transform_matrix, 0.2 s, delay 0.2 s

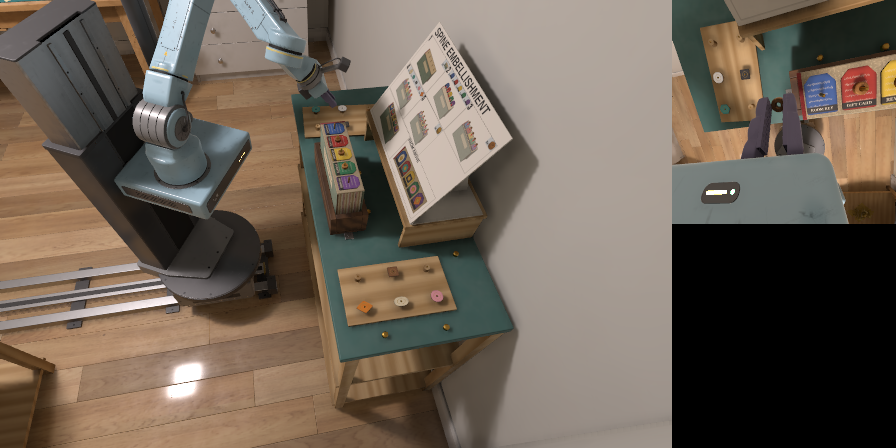R 470 184 1016, 51 28 -82, 48 -88 0, 14. Base. Camera 708 -609 1670, -14 54 -83, 95 30 4
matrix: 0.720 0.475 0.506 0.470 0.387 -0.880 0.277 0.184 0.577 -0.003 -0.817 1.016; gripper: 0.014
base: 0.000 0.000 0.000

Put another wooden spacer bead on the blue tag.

matrix: 0.721 0.474 0.505 0.480 0.386 -0.881 0.275 0.133 0.575 -0.003 -0.818 1.009; gripper: 0.010
